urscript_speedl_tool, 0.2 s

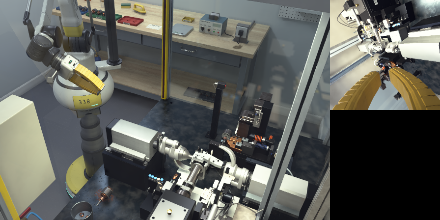R -232 641 979, 81 57 -15, -46 77 44, 17. Camera 1145, 1 60 80, 100 -2 0

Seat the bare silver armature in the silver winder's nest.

speedl(in_tool([-0.019, -0.043, 0.185, -0.30, 0.09, -1.21]), a=5)
rq_move(217)
